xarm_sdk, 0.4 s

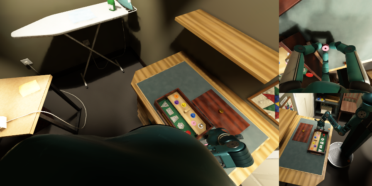R 331 -259 31, 0 0 -100, -100 -2 0, 26, tips 0 -21 152, 18 10 152, -19 11 152. Base. Camera 91 29 703, 47 22 -86, 43 -90 0
arm.set_servo_cartesian([330.6, -258.6, 30.9, -179.8, -0.2, -89.1])
arm.set_gripper_position(151)
arm.move_thumb(0.0, -21.5, 152.0)
arm.move_index(18.2, 10.5, 151.7)
arm.move_middle(-19.0, 11.0, 151.6)
base.move(0.0, 0.0, 0.0)

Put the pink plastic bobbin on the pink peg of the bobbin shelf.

arm.set_servo_cartesian([330.4, -258.3, 26.0, -179.8, -0.2, -89.1])
arm.set_gripper_position(137)
arm.move_thumb(0.0, -22.0, 152.3)
arm.move_index(18.5, 11.0, 152.6)
arm.move_middle(-18.5, 10.5, 152.7)
